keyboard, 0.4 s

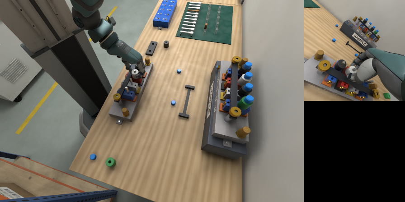R -87 431 387, 1 100 0, 90 -1 -44, 20, tips 16 29 124, 21 65 125, 4 64 125. Base. Camera 524, -4 86 50, 100 5 0

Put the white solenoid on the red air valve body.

> z8 thumb 0 -15 3 index 1 11 2 middle 0 9 1
